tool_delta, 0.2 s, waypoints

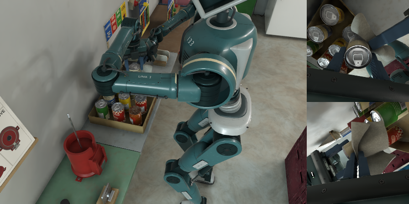R -86 714 958, -40 19 -90, 36 93 4, 6. L -106 703 917, -1 100 0, 96 1 27, 53. Base. Camera 1692, -2 71 70, 100 3 0

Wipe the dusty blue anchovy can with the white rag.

R499499501500500500501 L500501479500501494489
